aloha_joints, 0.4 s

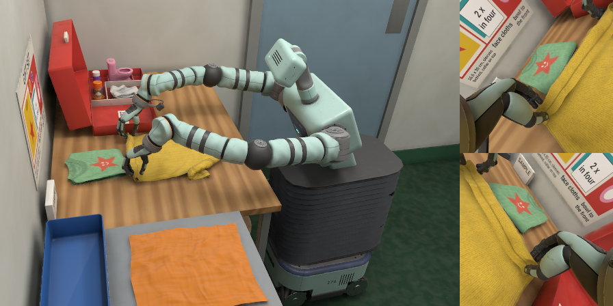R joints 121 42 -76 48 103 -71 39, 819 -116 813, 0 0 -100, 96 27 0, 17, tips 13 25 104, 18 54 105, 4 55 105. L joints 118 42 -70 49 97 -75 44, 820 124 813, 0 0 -100, -98 22 0, 17, tips 13 -25 104, 18 -54 105, 4 -55 105. Torso joints 31. Base. Camera 917 1317 1671, -27 -79 -55, -96 28 7
[2.063, 0.739, -1.215, 0.862, 1.700, -1.315, 0.771, 0.21, 0.013, -0.025, 0.104, 0.018, -0.054, 0.105, 0.004, -0.055, 0.105, 2.110, 0.739, -1.334, 0.844, 1.805, -1.242, 0.689, 0.21, 0.013, 0.025, 0.104, 0.018, 0.054, 0.105, 0.004, 0.055, 0.105, 0.031, 0.000, 0.000, 0.000]

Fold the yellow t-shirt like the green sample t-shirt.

[2.059, 0.751, -1.217, 0.886, 1.697, -1.316, 0.786, 0.40, 0.013, -0.018, 0.104, 0.018, -0.061, 0.105, 0.003, -0.061, 0.105, 2.107, 0.751, -1.337, 0.869, 1.801, -1.241, 0.704, 0.39, 0.013, 0.018, 0.105, 0.018, 0.060, 0.105, 0.004, 0.061, 0.105, 0.031, 0.000, 0.000, 0.000]
